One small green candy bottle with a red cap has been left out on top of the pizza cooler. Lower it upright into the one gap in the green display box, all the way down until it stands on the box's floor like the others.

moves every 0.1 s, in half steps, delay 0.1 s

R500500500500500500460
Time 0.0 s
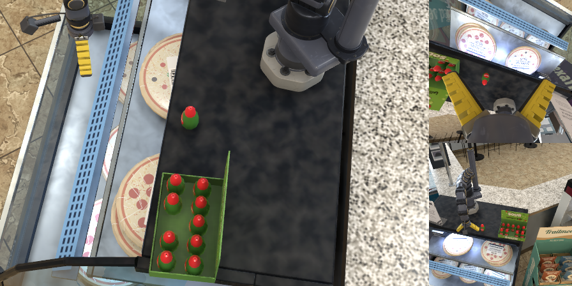C565 R442782438499600499483500599088e488721451

R512508502498492502460
R530520500493478505460
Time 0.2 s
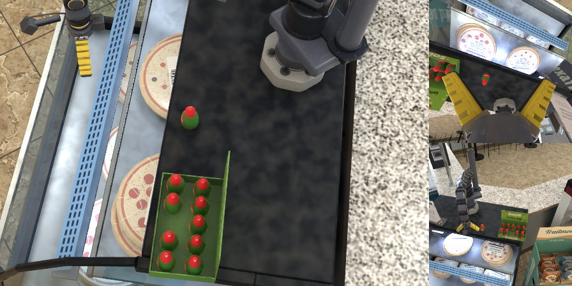C565 R443783438499600499482501598084e488721451

R543526496489468508470
R547526495487466508500
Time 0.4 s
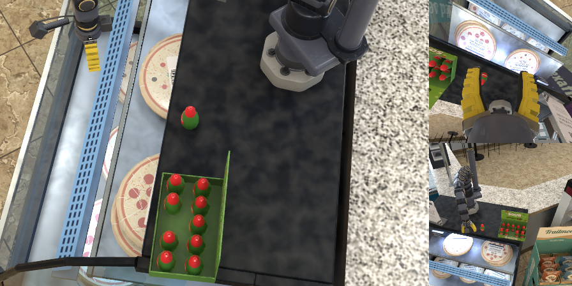C565 R447785438497600496473503596049e489720457

R547526497487466508500
R547526497488464510500
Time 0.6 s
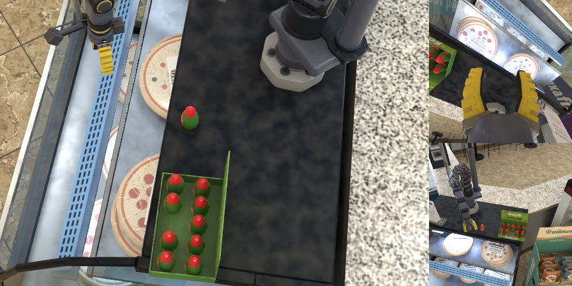C565 R452789437494599491460506592047e492720465

R547528499488466510500e515502551
R547530499487466508500e512498540
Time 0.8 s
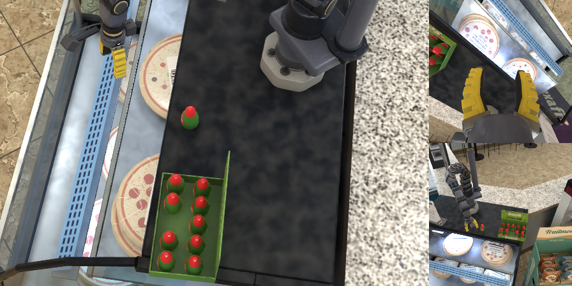C565 R457791437491599486448507585047e493720471

R546530501487466506500e511504536
R546528501487466506500e513512538
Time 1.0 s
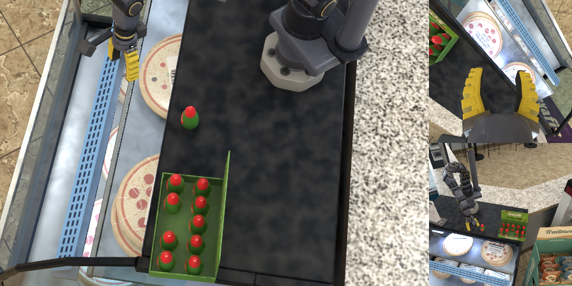C565 R462795437491598480437509577047e495720475

R546528501489466508500
R546528501488466510500
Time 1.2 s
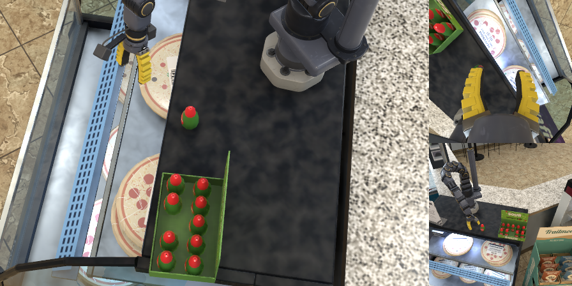C565 R467798437491596475427511567047e496721479

R547528499487466508500
R545528499487466508500
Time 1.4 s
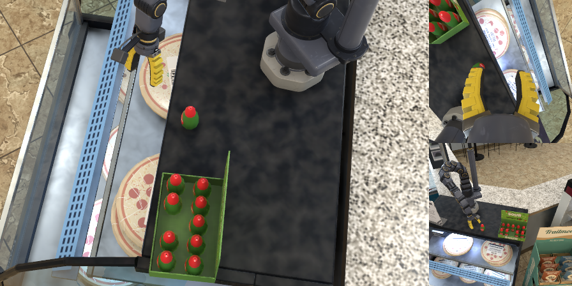C565 R472801437491595470418510557047e498723483

R545528499489466508500
R546528501489466508500
